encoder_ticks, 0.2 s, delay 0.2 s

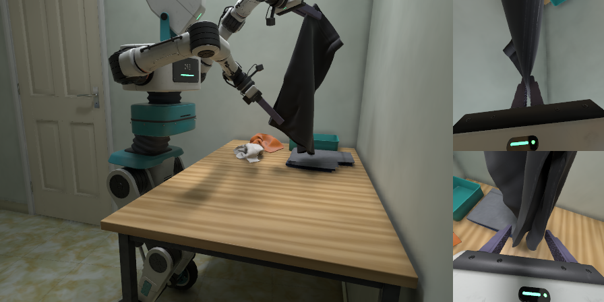R joints 105 6 -103 108 -127 73 95, 502 90 986, 69 21 -70, 30 -95 0, 92. L joints 137 -7 -117 56 66 -107 -86, 606 156 1367, 59 78 -21, -81 59 -9, 8. Torso joints 341. Base. Camera 758 -1074 1120, -37 90 -22, 92 38 2
3244,2118,875,3281,606,2884,3134,92,3604,1971,715,2687,2801,832,1069,8,341,0,0,2048

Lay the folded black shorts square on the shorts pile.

3244,2118,875,3280,606,2884,3133,65,3604,1971,716,2687,2801,832,1069,6,341,0,0,2048
